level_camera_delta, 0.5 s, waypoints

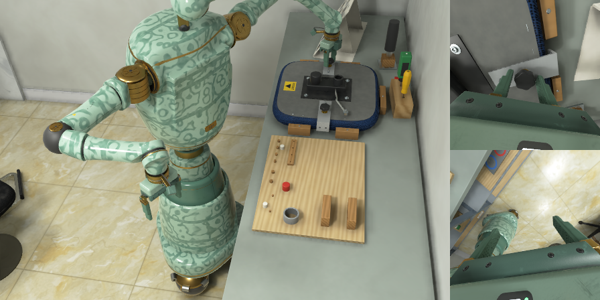R -260 1164 1084, 0 100 1, -69 0 -72, 110. L 399 1277 2031, 1 100 0, 66 -1 75, 48. Base. Camera 1367, -4 66 75, 100 6 0

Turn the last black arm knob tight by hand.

R500500500 L500500500500488500500 B500500500
